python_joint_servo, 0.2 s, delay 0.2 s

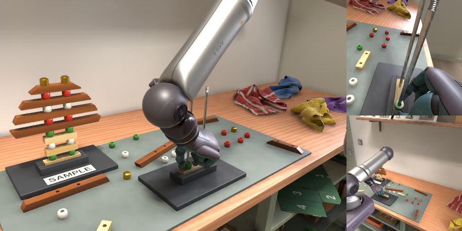R joints 1 77 45 101 89 -87 30, 461 106 63, 41 -11 -91, -27 -96 -1, 12, tips 15 27 124, 15 63 126, 7 45 63, -11 43 56, -22 42 51. Torso joints 852. Base. Camera 29 537 394, 71 -62 -33, -64 -77 4
arm.servo_j([0.014, 1.342, 0.794, 1.766, 1.559, -1.520, 0.521])
arm.gripper.move(0.012)
arm.move_thumb(0.015, 0.027, 0.124)
arm.move_index(0.015, 0.063, 0.126)
arm.move_middle(0.007, 0.045, 0.063)
arm.move_ring(-0.011, 0.043, 0.056)
arm.move_little(-0.022, 0.042, 0.051)
torso.move(0.852)
base.move(0.000, 0.000, 0.000)

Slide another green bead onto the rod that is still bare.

arm.servo_j([0.044, 1.292, 0.803, 1.885, 1.553, -1.516, 0.566])
arm.gripper.move(0.017)
arm.move_thumb(0.015, 0.024, 0.124)
arm.move_index(0.015, 0.069, 0.126)
arm.move_middle(0.007, 0.044, 0.071)
arm.move_ring(-0.010, 0.041, 0.063)
arm.move_little(-0.021, 0.040, 0.057)
